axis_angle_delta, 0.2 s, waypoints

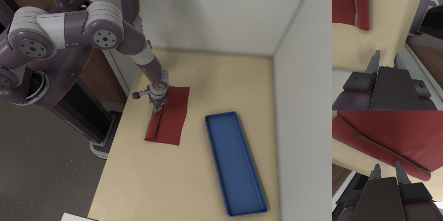R 382 -22 47, -26 0 -97, 63 -76 -17, 43. L 289 167 112, 0 0 -100, -100 -2 0, 42. Base. Camera 616 -419 826, -20 43 -88, 97 23 -11

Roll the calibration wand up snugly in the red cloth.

right position: 0.9 0.0 -0.7; rotation: 0.74 0.67 -0.04 0.6; gripper: 4.3
left position: 0.0 0.0 0.0
base: 0.0 0.0 0.0
